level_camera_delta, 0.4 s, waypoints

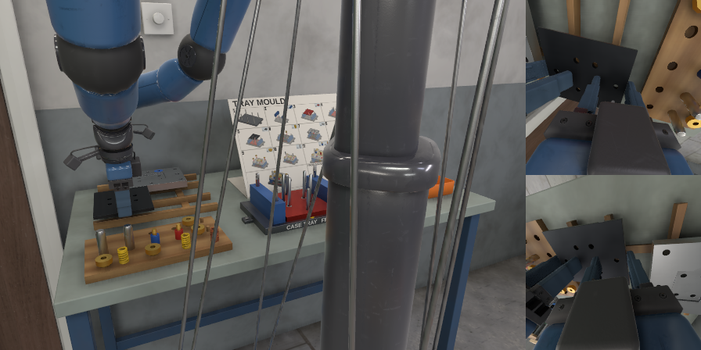R -372 318 874, 8 97 -21, -38 22 90, 48. L -328 325 774, -9 98 20, 38 21 -90, 47. Base. Camera 384, 0 31 95, 100 1 0

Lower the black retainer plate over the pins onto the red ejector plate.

R498461430498482498499 L504454449503482502499 B500500500
